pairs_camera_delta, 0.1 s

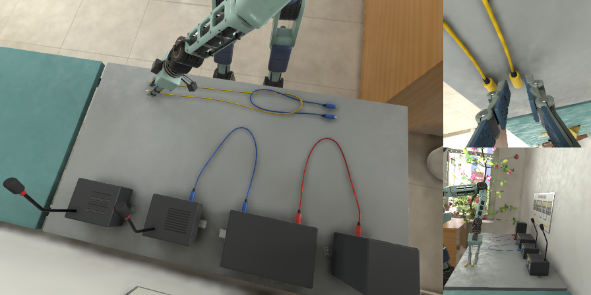R -247 -214 836, -58 13 81, -16 95 -27, 25. Base. Camera 761, -6 -28 -96

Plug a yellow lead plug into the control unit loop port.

position x=+0 y=+1 z=+5 rotation rx=-0.1 ry=+0.0 rz=+0.0
